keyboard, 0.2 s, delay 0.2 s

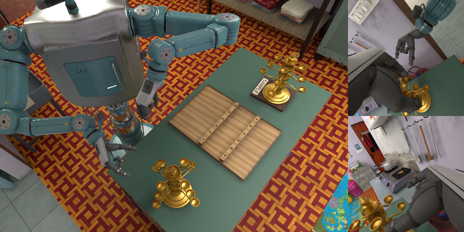R -209 824 345, 91 40 -12, -12 -1 -99, 58, tips 15 -3 125, 15 97 125, 6 43 74. L -134 736 505, 5 100 0, 52 -2 85, 35, tips 15 -13 124, 15 -81 126, 6 -44 75. Base. Camera 1939, -5 84 54, 100 7 0

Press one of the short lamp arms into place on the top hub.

esc
